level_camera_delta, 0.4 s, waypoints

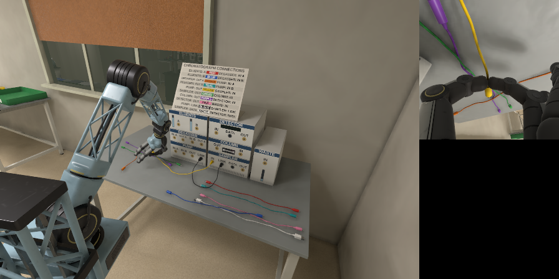R -333 716 1173, -28 93 25, -81 -9 -57, 0, tips 0 -14 157, 30 112 167, 0 7 160, -30 111 167. Base. Camera 774, 2 45 89, 100 -4 0

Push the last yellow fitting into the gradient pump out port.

R558462440492535499500t500503499i500501499m500495498r500502499 B500500500
